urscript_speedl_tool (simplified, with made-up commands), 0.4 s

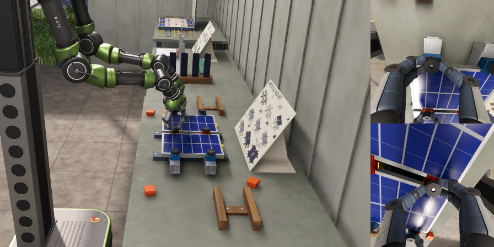R -11 745 1618, -1 100 0, -88 -1 -47, 22, tips 0 -19 144, 12 20 146, -12 19 146. L -20 745 1829, 0 100 0, 100 0 3, 21, tips 0 19 144, 12 -20 146, -12 -17 146. Base. Camera 845, 2 41 91, 100 -5 0

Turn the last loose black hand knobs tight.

right: speedl(in_tool([0.000, 0.001, 0.001, 0.00, -0.01, -0.01]), a=5)
right: rq_move(241)
right: set_thumb([0.000, -0.010, 0.006])
right: set_index([0.000, 0.010, 0.003])
right: set_middle([0.000, 0.010, 0.002])
left: speedl(in_tool([0.000, -0.003, 0.004, 0.00, 0.00, -0.01]), a=5)
left: rq_move(243)
left: set_thumb([0.000, 0.011, 0.006])
left: set_index([0.000, -0.009, 0.004])
left: set_middle([0.000, -0.009, 0.003])
set_base([0.000, 0.000, 0.000])
